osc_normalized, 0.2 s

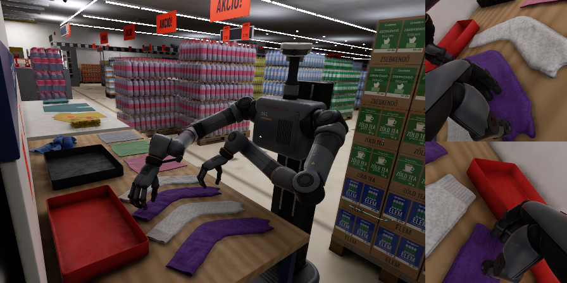R 688 -116 47, 0 0 -100, 90 44 0, 39, tips 17 19 123, 26 74 125, 6 76 124, -15 78 121. L 398 -112 49, 0 1 -100, -90 44 1, 44, tips 17 -16 124, 26 -78 125, 6 -77 125, -15 -78 121. Base. Camera 1026 654 537, -61 -74 -29, -78 63 4

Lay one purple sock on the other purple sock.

[-0.001, 0.001, -0.029, 0.000, 0.000, 0.000, 0.06, 0.000, 0.000, 0.000, 0.000, 0.000, 0.000, 0.000, 0.000, 0.000, 0.000, 0.000, 0.000, -0.007, -0.003, -0.043, 0.000, 0.000, 0.000, 0.08, 0.000, 0.000, 0.000, 0.000, 0.000, 0.000, 0.000, 0.000, 0.000, 0.000, 0.000, 0.000, 0.000, 0.000, 0.000]
